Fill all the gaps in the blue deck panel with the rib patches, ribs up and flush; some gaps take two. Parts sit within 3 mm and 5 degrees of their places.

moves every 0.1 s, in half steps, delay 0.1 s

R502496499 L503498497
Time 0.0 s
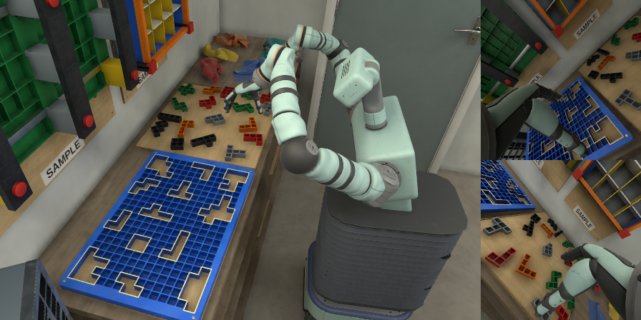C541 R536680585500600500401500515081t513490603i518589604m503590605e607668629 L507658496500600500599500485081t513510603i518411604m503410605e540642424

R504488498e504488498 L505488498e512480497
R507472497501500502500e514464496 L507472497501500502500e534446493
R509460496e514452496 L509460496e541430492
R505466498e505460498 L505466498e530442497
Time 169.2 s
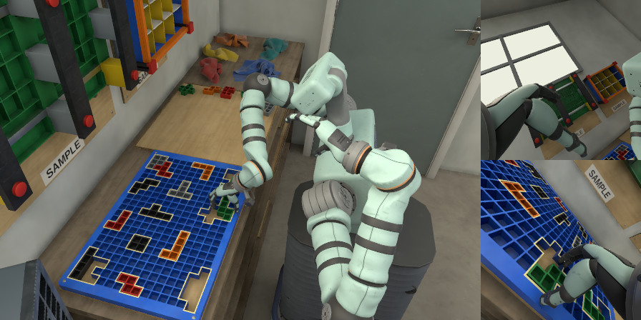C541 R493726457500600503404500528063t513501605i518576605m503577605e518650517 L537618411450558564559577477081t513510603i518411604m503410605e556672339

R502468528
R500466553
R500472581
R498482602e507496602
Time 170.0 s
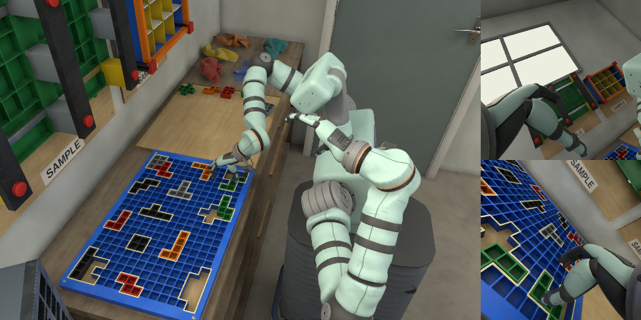C541 R492718489500600501404500527062t513502605i518577605m503577605e525645553 L537618411450558564559577477081t513510603i518411604m503410605e556672339

R500498610
R500498610
R497498609500500500500
R497498609
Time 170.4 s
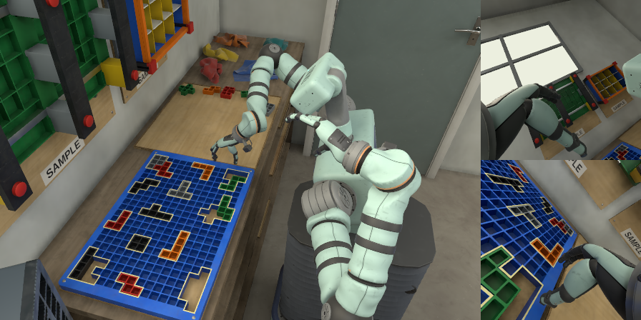C541 R491718510500600502404500528062t513502605i518577605m503577605e534648571 L537618411450558564559577477081t513510603i518411604m503410605e556672339

R499498608
R499496608
R499496608500500500500
R500498610
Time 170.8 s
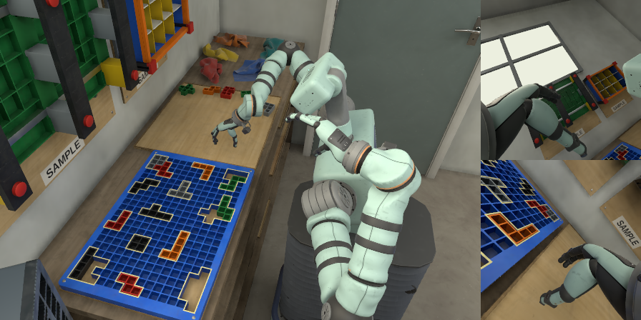C541 R491718535500600501404500527062t513502605i518577605m503577605e553654589 L538618411450558564559577477081t513510603i518411604m503410605e556672339

R499498608
R497496609
R497498609e560504516
R499498608e551504512
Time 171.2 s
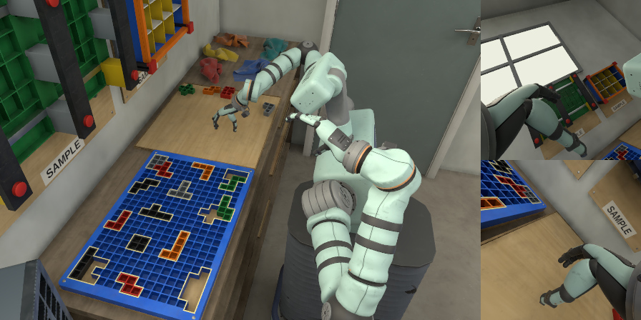C541 R490718559500600501404500527062t513502605i518577605m503577605e571657597 L538618411450558564559577477081t513510603i518411604m503410605e556672339

R498496606e544504509
R499498608500500500500e536504506
R497498609e526504504
R496496607
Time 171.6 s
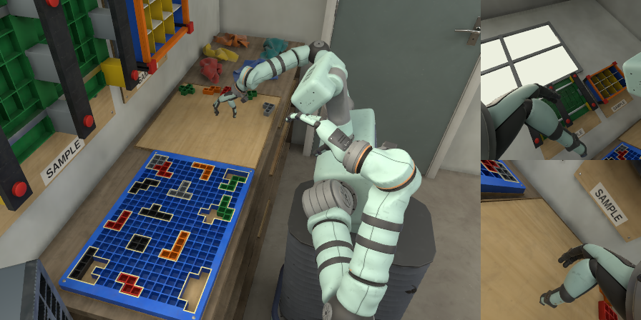C541 R490718583501600500404501527062t513502605i518577605m503577605e582658599 L538618411450558564559577477081t513510603i518411604m503410605e556672339

R498496606
R499496608
R499496608501500502500
R498498606
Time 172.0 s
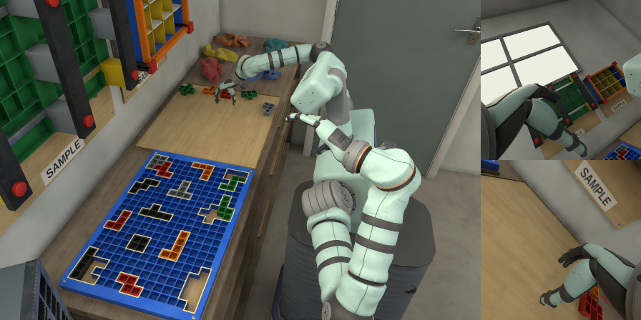C541 R489718611501600500404501527062t513502605i518577605m503577605e583660600 L538618411450558564559577477081t513510603i518411604m503410605e556672339

R498498606
R499500604
R499512589
R498524569
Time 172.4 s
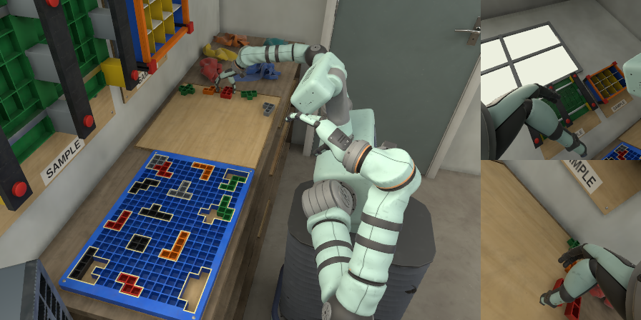C541 R489718632500600499404500527062t513502605i518577605m503577605e579662600 L538618411450558564559577477081t513510603i518411604m503410605e556672339

R498522545
R499514522
R502504508
hold
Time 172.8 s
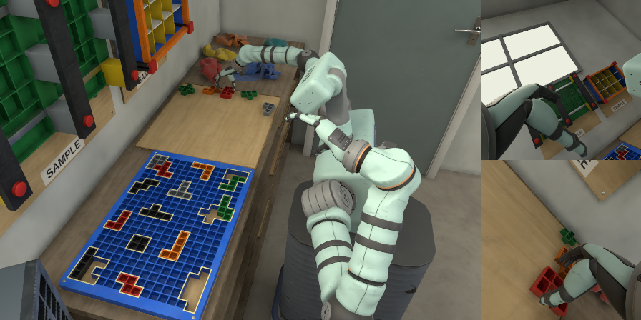C541 R488723643500600500404500527062t513502605i518577605m503577605e572667600 L538618412450558564559577477081t513510603i518411604m503410605e556672339

hold
hold
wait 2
R500496496
hold
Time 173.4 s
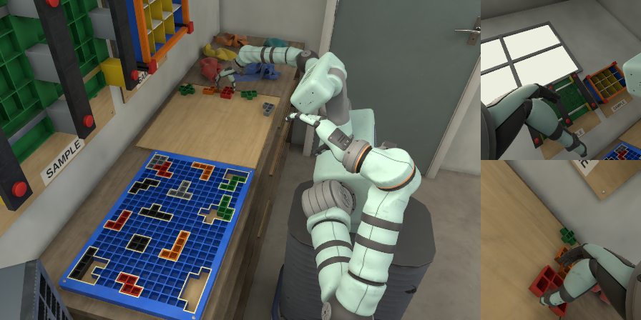C541 R488723643500600500404500527062t513502605i518577605m503577605e572668600 L538618411450558564559577477081t513510603i518411604m503410605e556672339

hold
hold
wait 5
R505506498
R508516498
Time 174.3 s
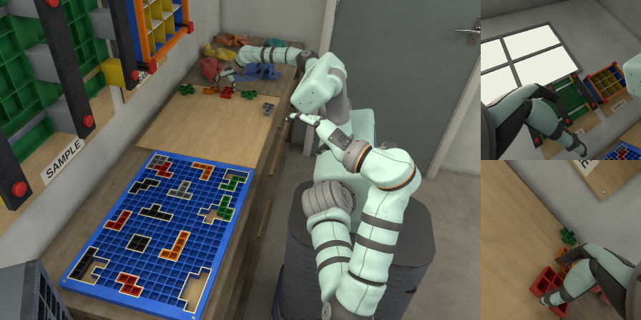C541 R488724643500600500404500527062t513502605i518577605m503577605e572668600 L538618411450558564559577477081t513510603i518411604m503410605e556672339

R506520499
R503518497t500501500i499498500m500497500e491502500
R501514497t500504500i499496500m500495500
R501506497i500496500m500495500
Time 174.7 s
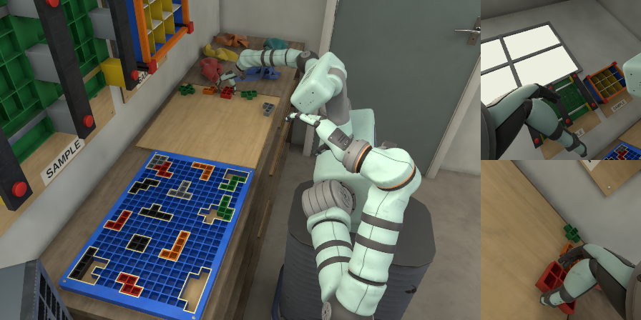C541 R489728643500600500404500527060t513502605i518576605m503576605e572668600 L538618411450558564559577476081t513510603i518411604m503410605e556672339

R502502499t500504500i500496500m500495500
R502498499t500504500i500496500m500495500
Ri500495500m500495500
Rt500504500i500495500m500495500
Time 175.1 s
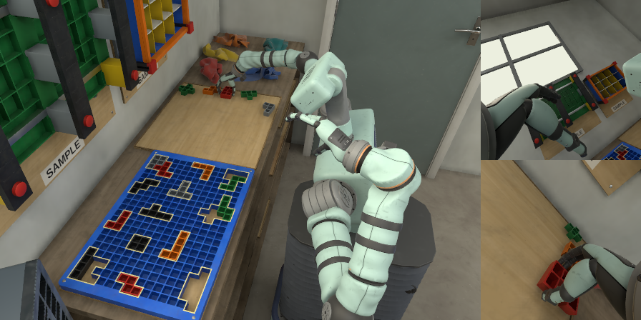C541 R489730643500600500404500527050t513507605i518570605m503569606e572669600 L538618411450558564559577477081t513510603i518411604m503410605e556672339

Rt500499500i500495500m500500499
Rt500502500i500499500m500499500
Rt500509499i500496499m500497499
Rt501516498i500492499m500495499
R502494499t501517498i500490499m500494499
R502486499t501517498i500488499m500492499
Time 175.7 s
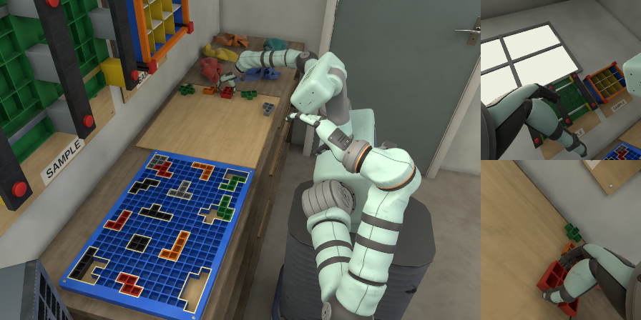C541 R489730643500600500404500527046t513509604i518567605m503567605e572669600 L538618411450558564559577477081t513510603i518411604m503410605e556672339

R502476499
R503464497
R501456493t500518498i499489498
R495458474
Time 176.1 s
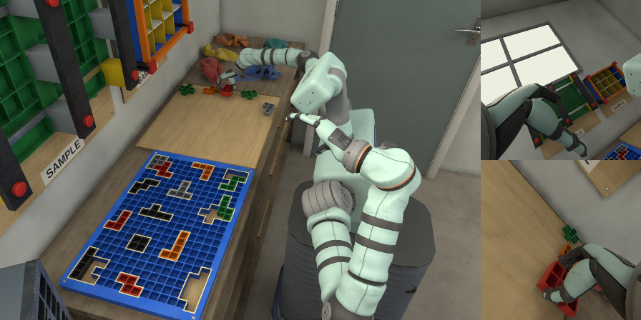C541 R489725643500600500404500527045t513509604i518566606m503567605e573667600 L538618411450558564559577477081t513510603i518411604m503410605e556672339

R490466450
R484474422
R477482401
R475490393498500501500
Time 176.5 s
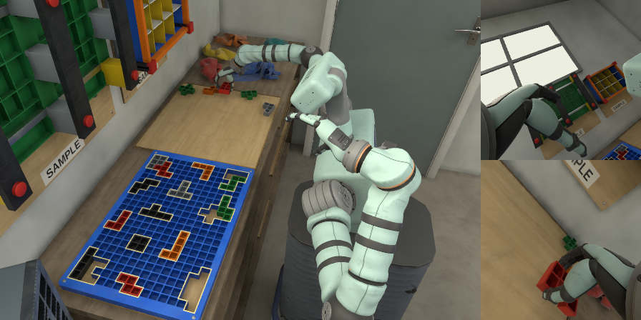C541 R486718632500600501404500527045t513509605i517566605m503567605e576663600 L538618411450558564559577477081t513510603i518411604m503410605e556672339

R475496393e489484494
R476496394
R476496394
R476496394
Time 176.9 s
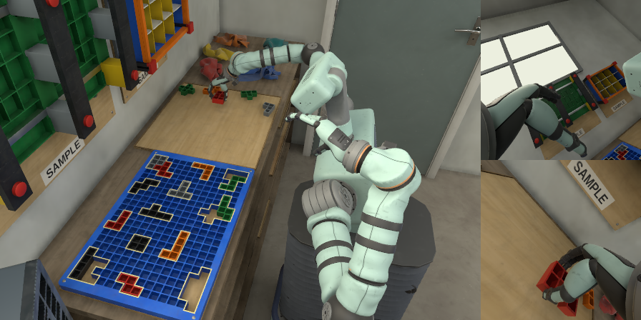C541 R480717609500600500404500527045t513509605i517566605m503567605e575659599 L538618411450558564559577477081t513510603i518411604m503410605e556672339

R476496394
R476496394
R476496394e447490480
R476496394e445486477
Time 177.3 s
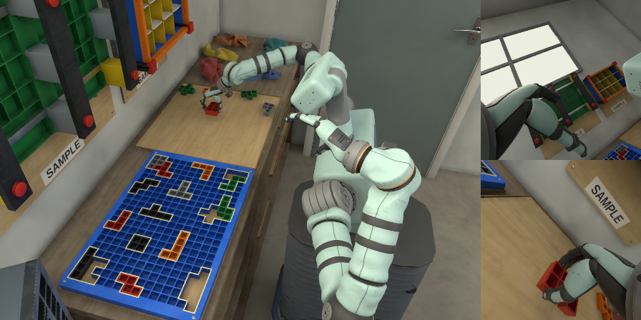C541 R474717586500600500404500527045t513509605i517566605m503567605e568658596 L538618411450558564559577477081t513510603i518411604m503410605e556672339

R476496394497500499500e436490470
R476496394
R478496394
R476494394
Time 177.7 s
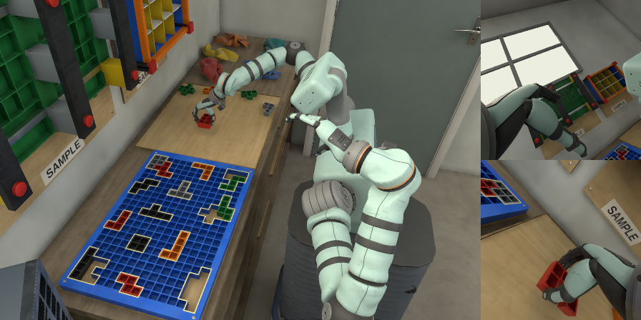C541 R468717562500600499404500527045t513509605i517566605m503567605e555655591 L538618411450558564559577477081t513510603i518411604m503410605e556672339

R477496396
R477496396
R477496396e435490435
R477498396e435490426
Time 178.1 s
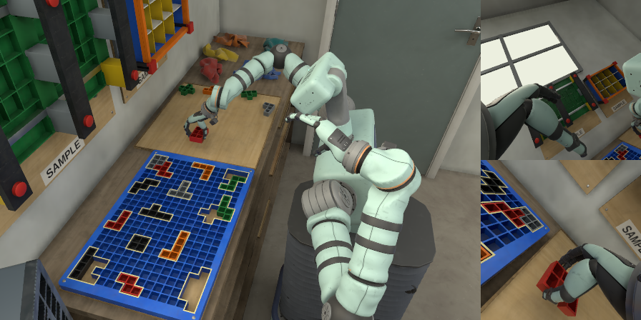C541 R462717539500600499404500527045t513509605i517566605m503567605e540654580 L537618411450558564559577477081t513510603i518411604m503410605e556672339

R477496396
R477496396
R477494396
R477496396
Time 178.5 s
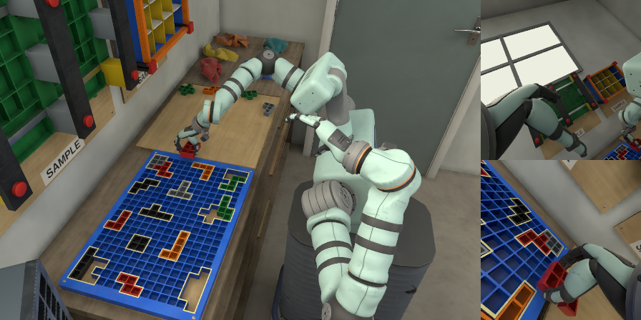C541 R456717515501600499404501527045t513509605i517566605m503567605e527652563 L537618411450558564559577477081t513510603i518411604m503410605e556672339

R478496398
R478496398
R477496401
R481496414
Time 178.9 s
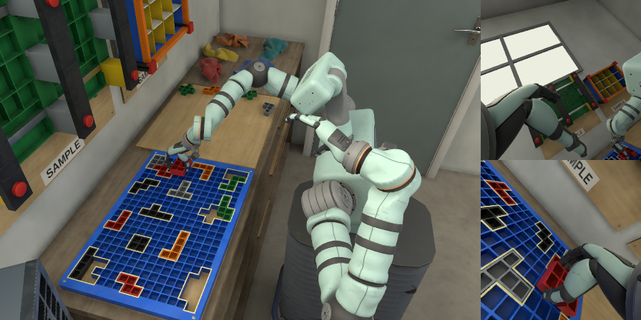C541 R450717492501600499404501527045t513509605i517566605m503567605e518654543 L537618411450558564559577477081t513510603i518411604m503410605e556672339

R485496434
R492496458
R497496479
R501496493
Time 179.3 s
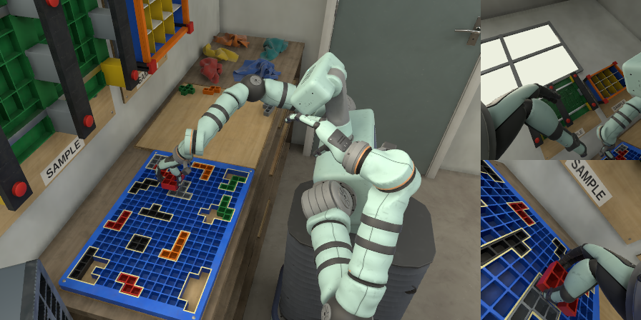C541 R446717476501600499404501527045t513509605i517566605m503567605e515658528 L537618411450558564559577477081t513510603i518411604m503410605e556672339

hold
hold
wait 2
R502496504
R502496505
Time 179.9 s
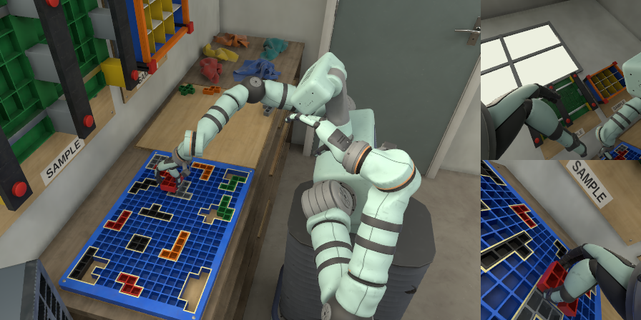C541 R446717475500600499404500527045t513509605i517566605m503567605e515658527 L537618411450558564559577477081t513510603i518411604m503410605e556672339

hold
hold
hold
B500502500
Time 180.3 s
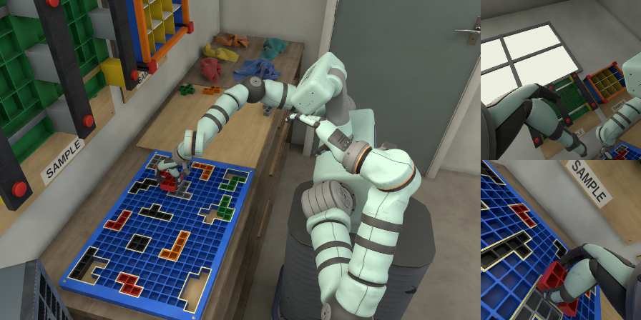C541 R446717476500600499404500527045t513509605i517566605m503567605e515658528 L537618411450558564559577477081t513510603i518411604m503410605e556672339

B502509500
B505519500
B507529500
B509538500
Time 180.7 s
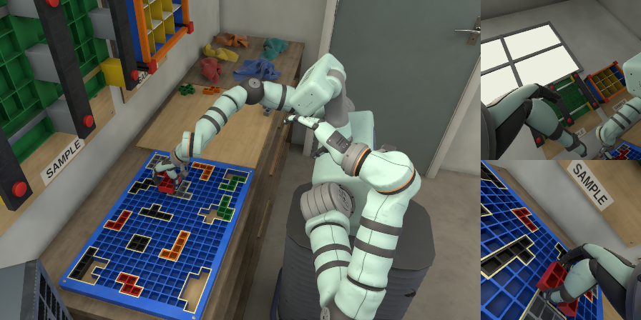C541 R442716470500600499404500527045t513509605i517566605m503567605e511658521 L534618405449558564559577476081t513510603i518411604m503410605e552672332

B511545500
B513552500
B514557501
B515561501
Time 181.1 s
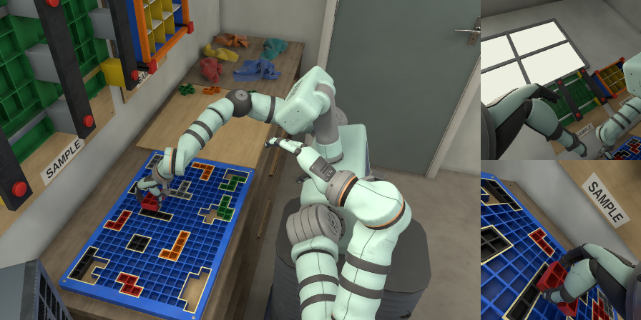C541 R431717449500600499404500527045t513509605i517566605m503567605e500658500 L523618384449558564559577477081t513510603i518411604m503410605e541672312

B516564500
B516565500
B516564500
R504496505 B516561500
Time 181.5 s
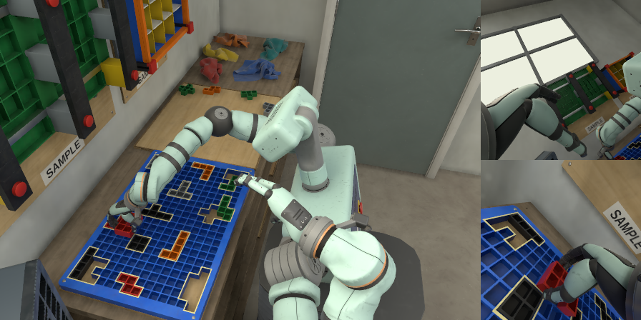C541 R418717426500600499404500527045t513509605i517566605m503567605e489658481 L510619361450558564559577477081t513510603i518411604m503410605e531672293

R504496505 B514557501
B513553501
B512546500
B510539500
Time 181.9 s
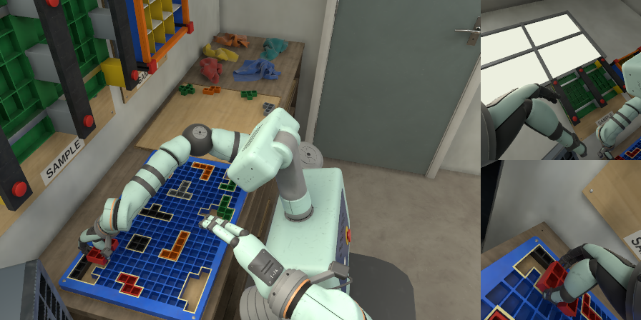C541 R406717403500600499404500527045t513509605i517566605m503567605e476658458 L497619338449558564559577477081t513510603i518411604m503410605e517672269

B507530500
B505521500
B502511500
hold
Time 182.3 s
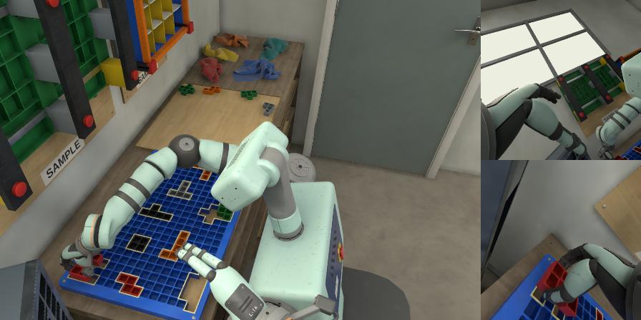C541 R400717392500600499404500527045t513509605i517566605m503567605e469657446 L491619327449558564559577477081t513510603i518411604m503410605e510671257

hold
hold
hold
hold
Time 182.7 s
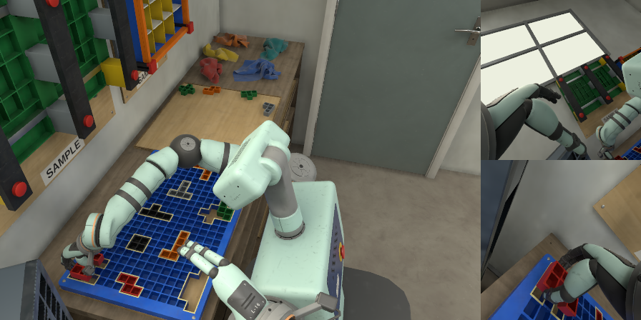C541 R400717393500600499404500527045t513509605i517566605m503567605e469658445 L492618328449558564559577477081t513510603i518411604m503410605e510672256

hold
hold
hold
hold
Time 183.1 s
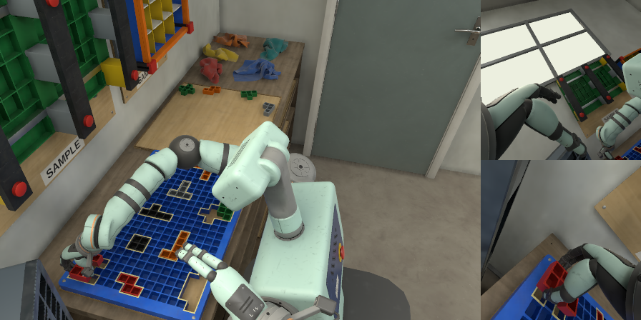C541 R400717392500600499404500527045t513509605i517566605m503567605e469658445 L492618328449558564559577477081t513510603i518411604m503410605e510672256

hold
hold
hold
hold
R508514512504498500500
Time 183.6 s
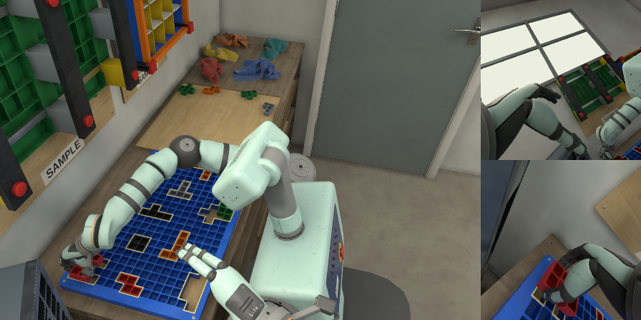C541 R400717392500600499404500527045t513509605i517566605m503567605e469658445 L492618328449558564559577477081t513510603i518411604m503410605e510672256

R513528523508498498500
R508524518
R503512507502500499500
R504508500
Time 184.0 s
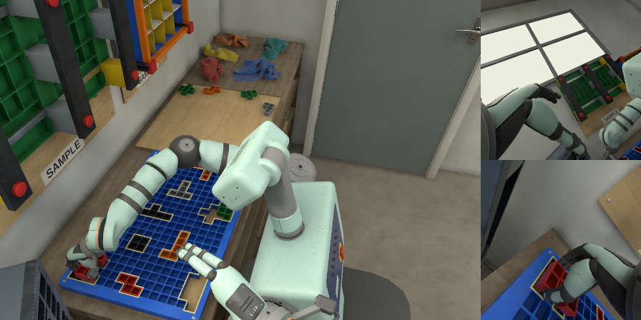C541 R401722396501600503403500526045t513509605i517566605m503567605e468659447 L492618328449558564559577477081t513510603i518411604m503410605e510672256

R504508498
R503510501
R502510504t501514499i500492499m500494498
R503506503t500505500i500497500m500498500
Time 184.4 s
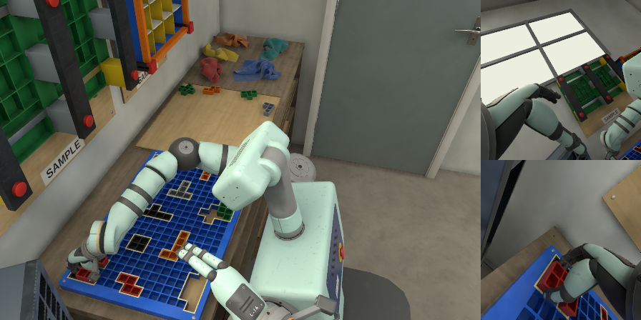C541 R401724395501600503403500526045t513509605i517566605m503567605e468661446 L492618328449558564559577477081t513510603i518411604m503410605e510672256

R503500501t500499500i500501500m500501500
Rt500499500i500502500m500502500
Rt500499500i500502500m500502500
Rt500498500i500502500m500503500
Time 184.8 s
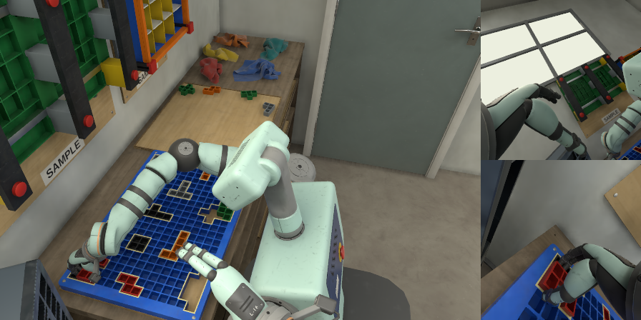C541 R401725396501600503403500526049t513506605i517568605m503568605e468662446 L492618328449558564559577477081t513510603i518411604m503410605e510672256

Rt500495500i500506500m500507500
Rt500495500i500508500m500508500
Rt500497500
hold
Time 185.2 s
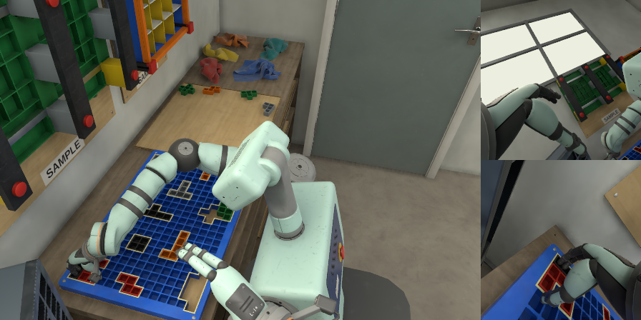C541 R401725395501600503403500526059t513502605i518574605m503574605e468662446 L492618328449558564559577477081t513510603i518411604m503410605e510672256

hold
R503488501
R504478505t500502500i500498500m500497500
R517468523t500508500i500492500m500492500
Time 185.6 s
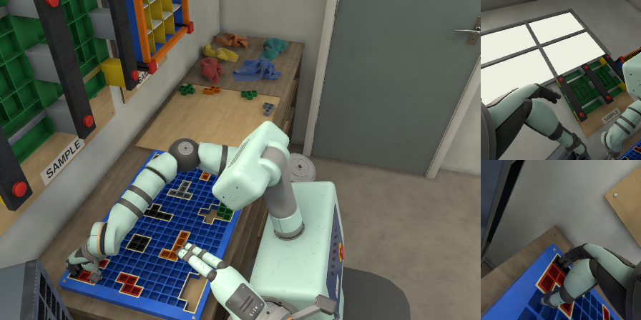C541 R401725395501600503403500526063t512501605i518577605m503577605e468661446 L492618328449558564559577477081t513510603i518411604m503410605e510672256

R531464543500502500500t500511500i500488500m500488500
R543470566t500511500i500490500m500493500
R553482583500502500500t500503500i500495500m500495500
R559490590500504500500t500503500i500498500m500497500
